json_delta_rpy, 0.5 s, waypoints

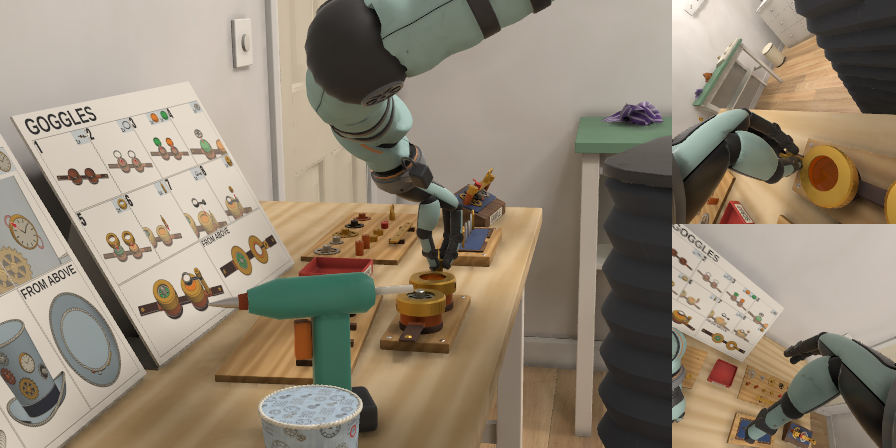R 405 1 406, 0 0 -100, 100 0 0, 81, tips 13 -10 103, 18 89 104, 3 90 105. L 374 68 61, 1 1 -100, 21 98 1, 3, tips 16 -32 104, 21 -46 105, 5 -48 105. Camera -214 1082 374, 57 -79 -22, -81 -58 -3

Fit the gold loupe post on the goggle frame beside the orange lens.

{"right": {"position": {"x": 0.2, "y": -0.1, "z": -0.1}}, "left": {"position": {"x": 0.8, "y": -1.8, "z": -1.5}, "rotation": {"roll": -0.5, "pitch": 0.1, "yaw": -63.3}, "grip": 0.00, "thumb": {"thumb_x": -4.1, "thumb_y": -3.2, "thumb_z": -1.3}, "index": {"index_x": -0.9, "index_y": 2.8, "index_z": -0.4}, "middle": {"middle_x": 0.2, "middle_y": 3.0, "middle_z": -1.2}}}
